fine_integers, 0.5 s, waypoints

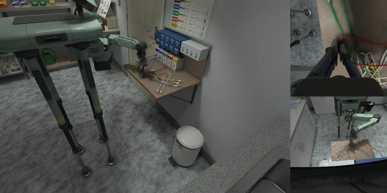R 548 19 829, 0 0 -100, 100 1 0, 3. Base. Camera -9 -960 1495, 41 66 -63, 86 -51 2
54832,1930,82927,22091,22326,96,302,0,0,0

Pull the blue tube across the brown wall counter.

54882,1945,82902,22074,22294,137,2020,-3,28,0
